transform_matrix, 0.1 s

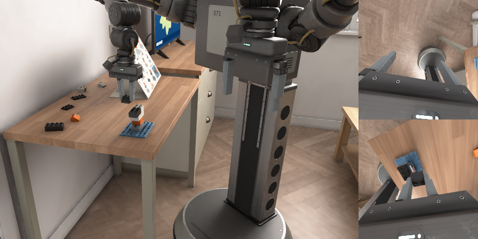R 423 -206 132, 0 0 -100, 53 -85 0, 30. L 459 371 307, 0 0 -100, 0 -100 0, 110. Base. Camera 952 759 516, -58 -72 -40, -79 62 2
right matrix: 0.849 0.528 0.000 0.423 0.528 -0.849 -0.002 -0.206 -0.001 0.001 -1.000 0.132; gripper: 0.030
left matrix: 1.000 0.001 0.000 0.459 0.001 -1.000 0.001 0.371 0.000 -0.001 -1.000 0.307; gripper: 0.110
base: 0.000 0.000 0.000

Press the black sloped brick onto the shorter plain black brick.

right matrix: 0.762 0.648 -0.008 0.408 0.648 -0.762 0.003 -0.181 -0.004 -0.007 -1.000 0.129; gripper: 0.000
left matrix: 1.000 0.001 0.000 0.459 0.001 -1.000 0.001 0.371 0.000 -0.001 -1.000 0.308
